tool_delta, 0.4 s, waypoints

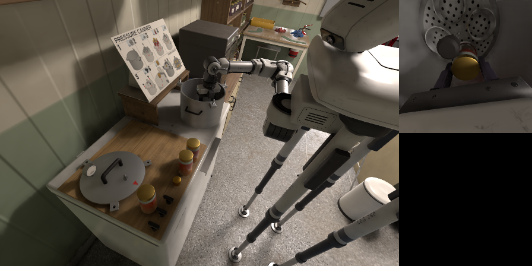R 88 569 799, 0 100 1, 95 0 33, 57. Base. Camera 1528, 6 69 72, 100 -9 0

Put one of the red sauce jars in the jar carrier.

R499500500500500500511
